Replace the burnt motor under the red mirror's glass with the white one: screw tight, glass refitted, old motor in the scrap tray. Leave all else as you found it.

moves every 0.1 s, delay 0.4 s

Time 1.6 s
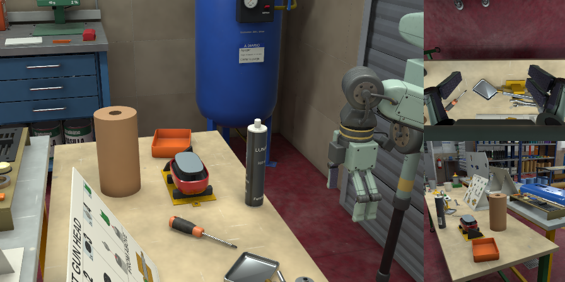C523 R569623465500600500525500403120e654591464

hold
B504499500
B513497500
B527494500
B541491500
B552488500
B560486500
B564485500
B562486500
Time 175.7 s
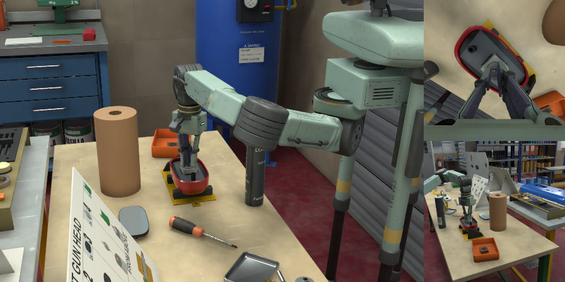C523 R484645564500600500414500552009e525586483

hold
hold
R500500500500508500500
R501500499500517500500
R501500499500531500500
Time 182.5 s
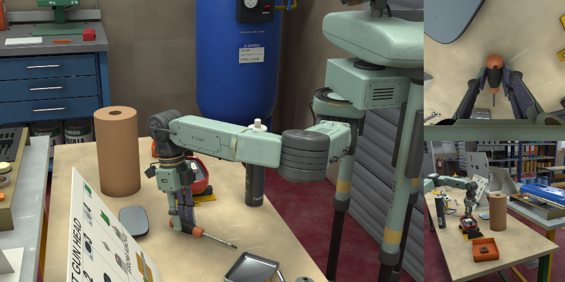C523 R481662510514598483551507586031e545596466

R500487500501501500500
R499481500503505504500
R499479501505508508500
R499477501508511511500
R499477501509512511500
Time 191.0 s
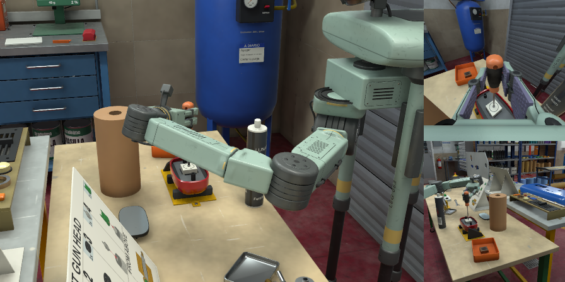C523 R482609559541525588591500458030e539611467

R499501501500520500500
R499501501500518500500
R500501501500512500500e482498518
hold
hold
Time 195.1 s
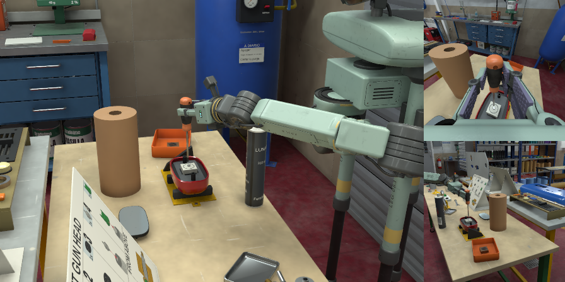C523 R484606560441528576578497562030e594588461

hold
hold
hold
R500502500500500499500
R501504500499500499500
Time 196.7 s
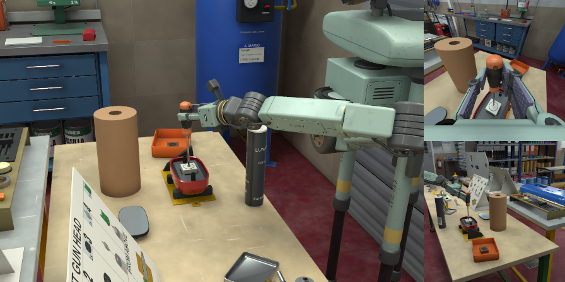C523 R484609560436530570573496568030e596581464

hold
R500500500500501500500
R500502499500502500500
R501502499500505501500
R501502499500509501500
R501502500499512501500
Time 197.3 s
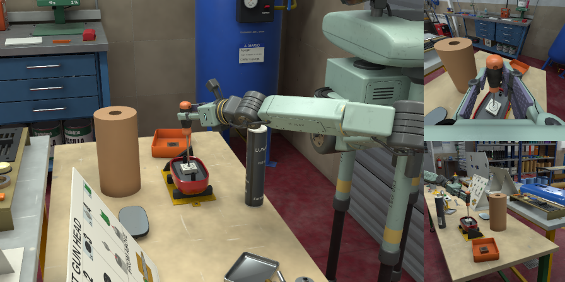C523 R484609560436530570573496568030e596580465

R501502500500513502500
R501502500500514502500
R501502500500515502500
R501502500500516502500
R501502500500515502500
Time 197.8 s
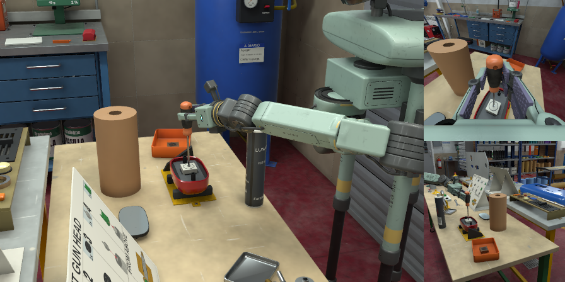C523 R484609560444529577580497560030e592591460

R501502500500512502500
R500502500500508501500
R500502501500506501500
R500502501500506500500
R500502501500506500500
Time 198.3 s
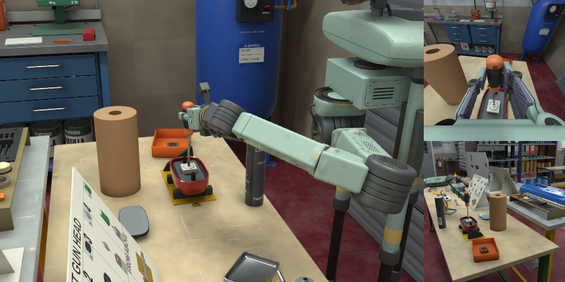C523 R484609559463528589592499538030e582608456

R500500500500500500500
hold
hold
hold
hold
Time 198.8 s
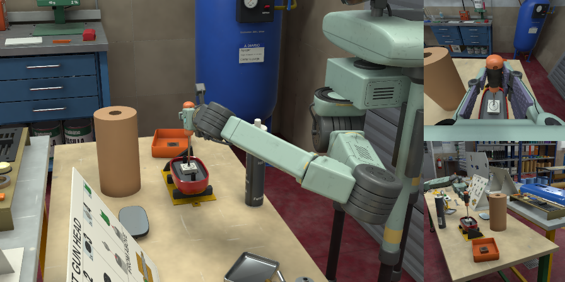C523 R484609559472528592596500529030e576612456

R500497501
R500493501
R499488500499499499500
R499486498497498499500
R499486491493495498500
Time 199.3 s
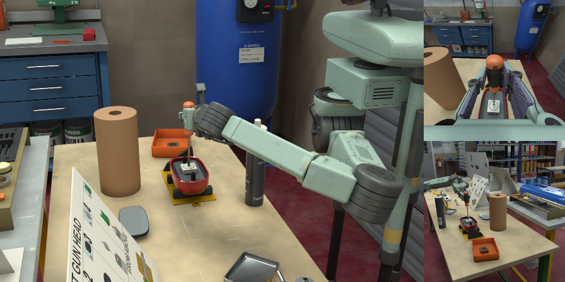C523 R485609559471528592595500530030e577612456

R499489484488493496500
R498498477486491494500
R497508473484491494500
R497516472484491493500
R497518473484491493500
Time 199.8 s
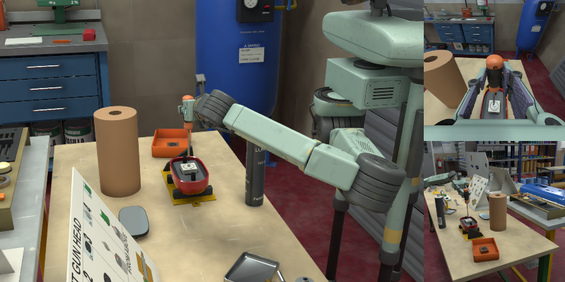C523 R484604558468533589594500533030e579604457

R498520474485491492500e507478509
R498521474485491492500e500488505
R498521474485491491500e495493502
R498521475485491491500e492493503
R498521476485491491500e489495502
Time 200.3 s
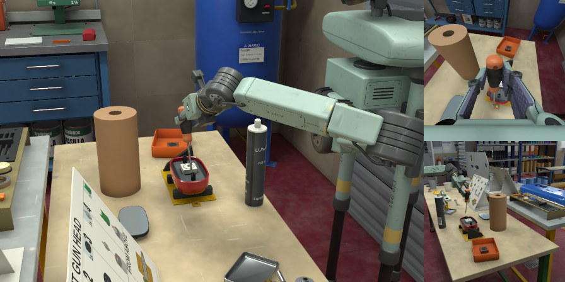C523 R483608545461558571588501548030e588583462

R498522477485491490500e486496501
R498523477485491490500e482499500
R498523478486491489500e479501499
R499523479487491489500e477504499
R499524479487491489500e474506498
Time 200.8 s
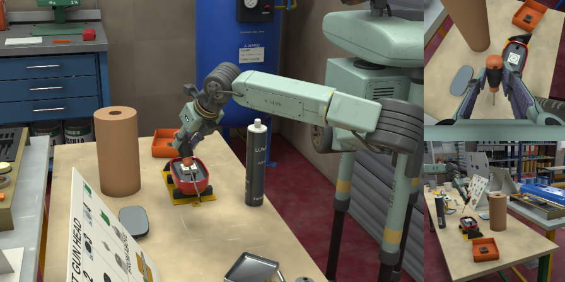C523 R482618533462578549581502559030e586580464

R499526481487491488500e471510498
R499527482487491488500e468512499
R500528484487491487500e468510501
R500529486488492487500e468504505
R500529488488492486500e466507505
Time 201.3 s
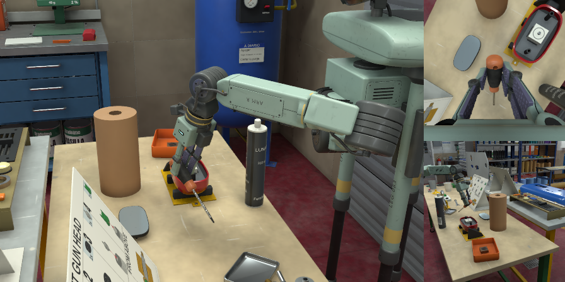C523 R481630521472593523571504571030e575581463

R501530490489492486500e465508507
R501529493490492487500e467505509
R501526495491493489500e471501510
R501522498494495492500
R501519499496497495500
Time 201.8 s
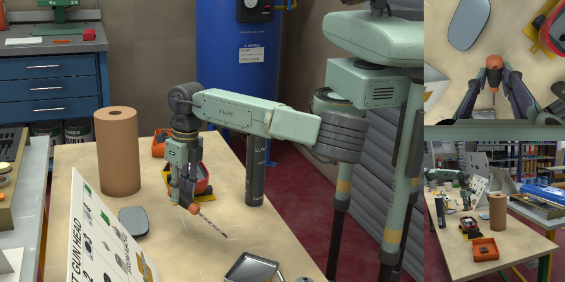C523 R481645512495600496559506580030e559586464

R500514500
R500509500
R500506501
R500505500
R500503500500500499500
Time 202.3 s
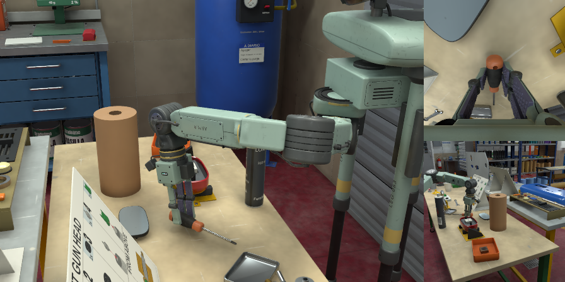C523 R481658510513598484551507586030e546588468

hold
hold
hold
R500501500500500500517
hold
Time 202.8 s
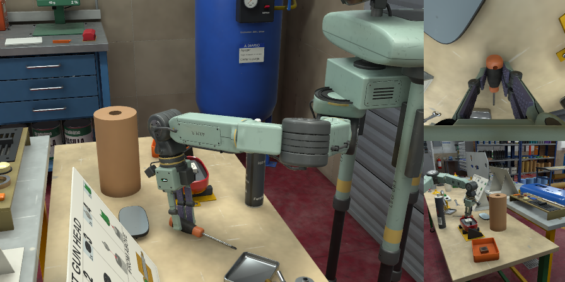C523 R481662510514597483551507586030e545590468

hold
hold
hold
hold
hold
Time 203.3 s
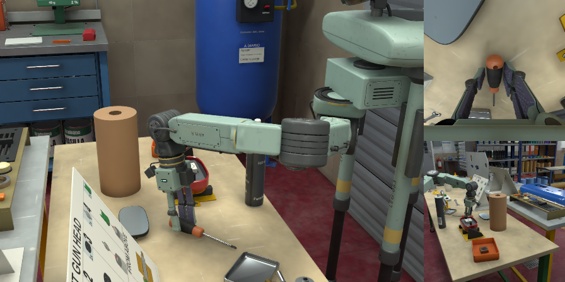C523 R481662510515597483551507586042e545590468

hold
R500493500
R500485500500500500540
R499480500501502501500
R496481501501505501500
R487484501502511502500
R479488502503515502500
R474493503505518503500
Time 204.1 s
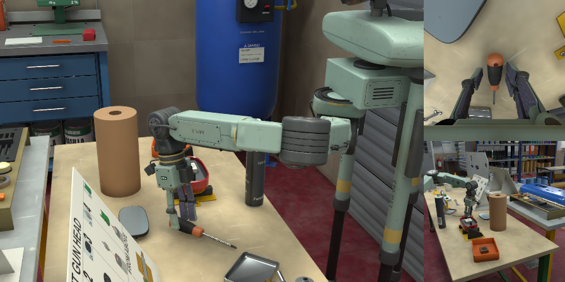C523 R481659510514597483551507586047e545588468

R472496503505519503500
R471499503505519503500
R471500504505519502500
R471502503505518502500
R471503503505518502500
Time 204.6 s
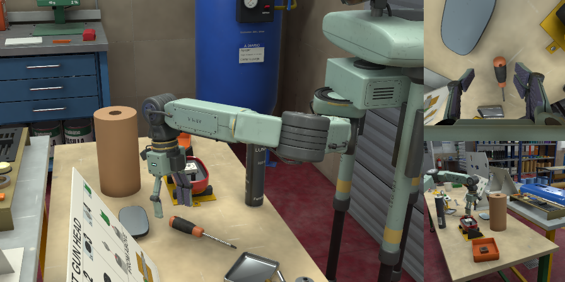C523 R473652511508599486567505574084e544588469

R473504503505518501500
R475506503504517501500
R481509503504514501500
R487510502503511501500
R493509501502507501500
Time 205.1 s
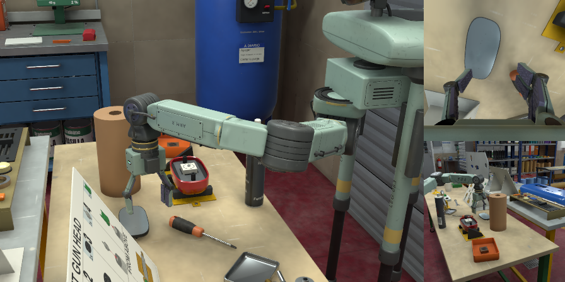C523 R459652512501600493587502549087e536594471

R497507500
R500505500500501500500
R501503500500501500500
hold
hold
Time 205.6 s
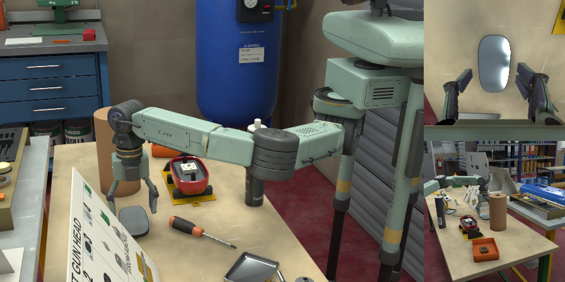C523 R450656514500600500596500527087e531599473

hold
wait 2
R500508499
R500515499
R500517499
R500510499500500500472
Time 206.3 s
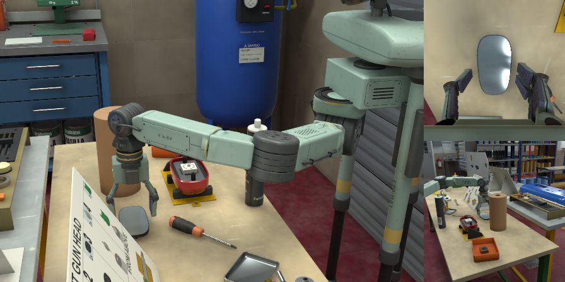C523 R450658514500600500597500526087e531600473

R500505500
R500502500
hold
hold
R500500500
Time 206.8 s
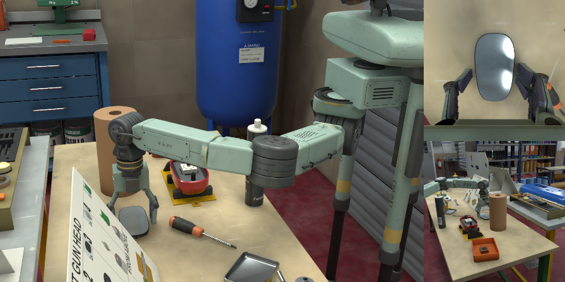C523 R450663513500600500597500526087e531603473

hold
hold
hold
hold
hold
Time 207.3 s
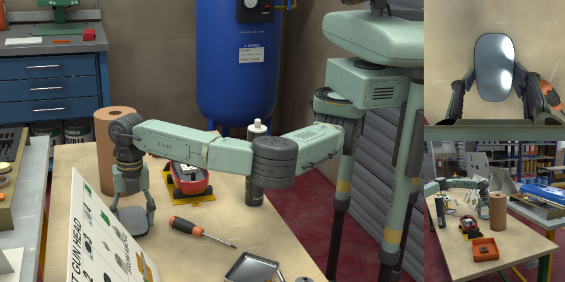C523 R450663513500600500597500526071e531603473

hold
hold
R500501500
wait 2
R500493500
R501484502
R506471509
R511463517
R518462527
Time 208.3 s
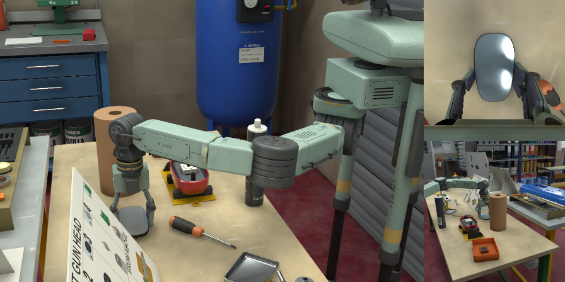C523 R450663513500600500597500526070e531603473

R524469535
R528476541
R529481544
R530486546
R530489546
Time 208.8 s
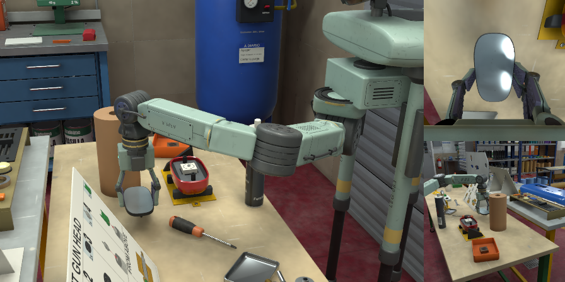C523 R453651518499600500597501526070e532595474

R530490546
R530492546
R528496542
R523500535
R517507526
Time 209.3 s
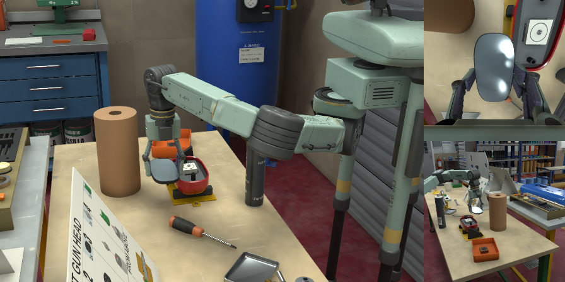C523 R469640542499600499597501526070e532587477

R509512515
R504512506
R501507502
R500504500
hold
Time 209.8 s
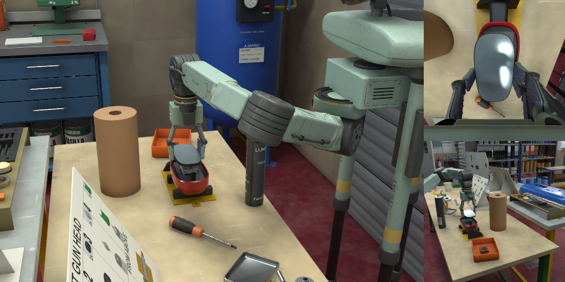C523 R482639561499600499597501526070e527583483

R500502500
R500501500
hold
hold
hold
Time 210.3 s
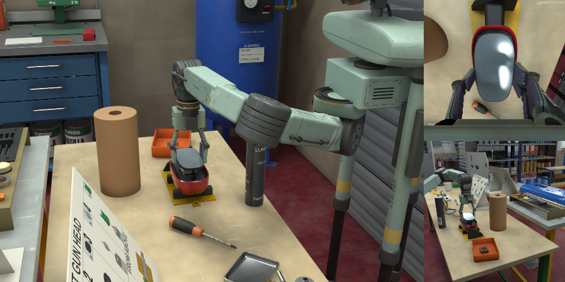C523 R483642562500600500597500526070e526584483

R500501500
hold
R500503500
R500504500
R500504500
R500504500
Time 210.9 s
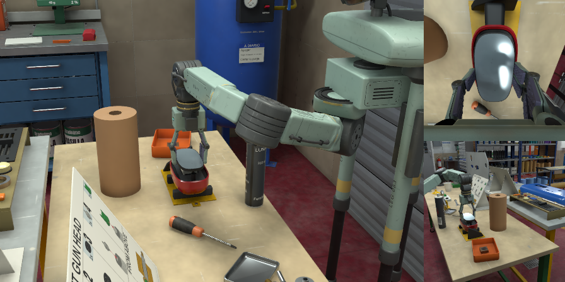C523 R483643562500600500597500526070e526584483

R500504500
R500504500
R500504500
R500505500
R500506500
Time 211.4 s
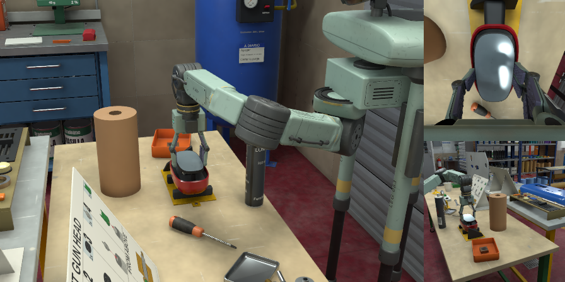C523 R483645562500600500597500526070e525585483

R500507500
R500509500
R500510500
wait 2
R500505500
R500501500500500500510
R500501500500500501507
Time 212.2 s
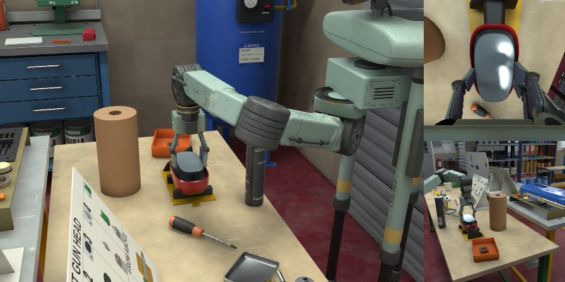C523 R483645562500600500597500526070e525586483

hold
hold
hold
hold
R500499500
hold
